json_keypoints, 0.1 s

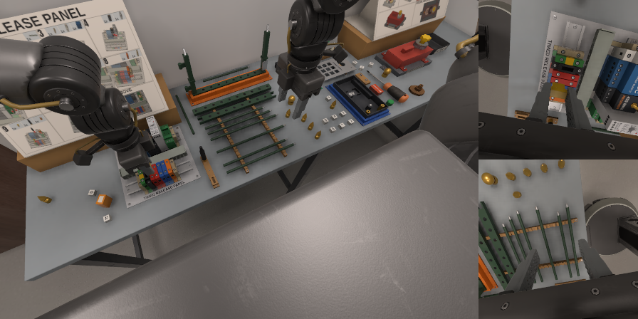R 401 -320 976, 0 1 -100, -100 -1 0, 59. L 438 80 900, -1 0 -100, 100 -2 -1, 23. Base. Camera 109 -28 1386, 43 -21 -88, -44 -90 0
{"right": {"points": [401.4, -320.4, 1095.7, 440.7, -319.2, 975.6, 361.3, -320.3, 975.8]}, "left": {"points": [439.3, 79.4, 1020.0, 459.7, 79.1, 899.9, 416.9, 80.0, 900.2]}, "base": [0.0, 0.0, 0.000]}

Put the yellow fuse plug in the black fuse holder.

{"right": {"points": [401.3, -321.0, 1095.5, 440.6, -319.9, 975.3, 361.3, -320.9, 975.6]}, "left": {"points": [449.1, 99.0, 1012.2, 463.3, 99.3, 892.1, 433.5, 99.9, 892.3]}}
